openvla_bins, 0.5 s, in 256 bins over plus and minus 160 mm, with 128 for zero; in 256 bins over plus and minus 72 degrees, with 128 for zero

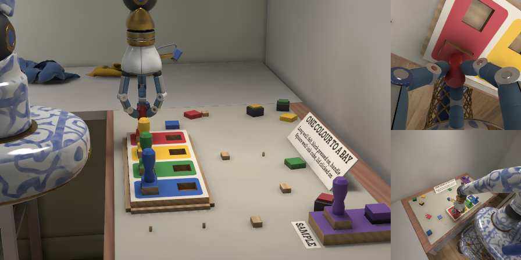R -116 -43 1345, -1 94 34, 8 34 -94, 19, tips 0 -18 146, 15 6 145, -15 10 145. Base. Camera 507, 0 -94 -33

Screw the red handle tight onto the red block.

129 130 128 128 118 125 18 128 118 133 142 128 134 120 141 135 128 128 128
